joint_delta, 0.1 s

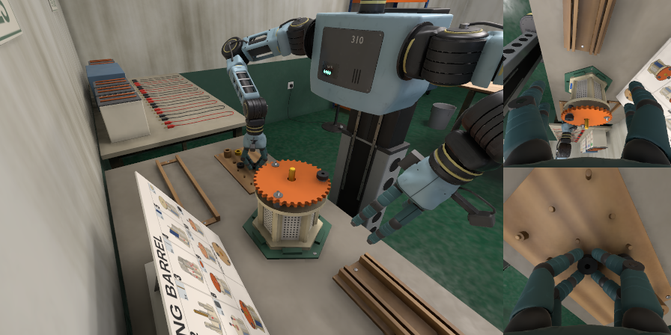R joints 68 62 -112 131 -128 68 -65, 285 -198 25, 1 0 -100, 81 -58 1, 10, tips 19 -12 131, 19 14 131, -19 13 131, -19 -12 131. L joints 84 109 -91 130 -71 71 26, 319 330 215, 7 -42 -91, 98 17 0, 112, tips 19 66 131, 19 -66 131, -19 -66 131, -19 66 131. Torso joints 737. Base. Camera 704 511 538, -42 -73 -54, -86 50 -1

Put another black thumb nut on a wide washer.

R500500500500500500500493t500504499i500496499m500495499r500505498 Lt500499500i500500500m500500500r500500500 B500500500
